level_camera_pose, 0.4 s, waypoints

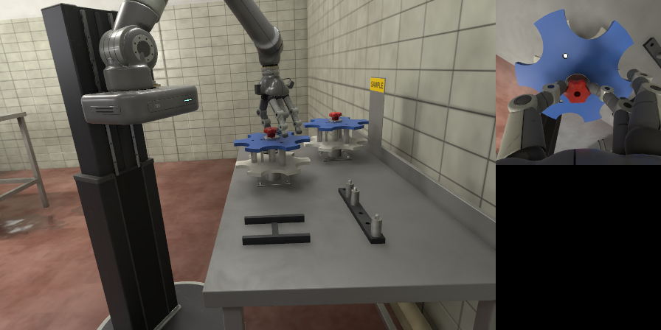R 76 203 1060, 1 100 0, 56 -1 -83, 39, tips 0 -34 175, 30 94 176, 0 28 177, -30 94 176. Base. Camera 401, -2 30 95, 100 7 0
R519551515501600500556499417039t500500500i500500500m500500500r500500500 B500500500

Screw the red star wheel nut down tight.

R519551515501600500556499417024t500516496m500480493
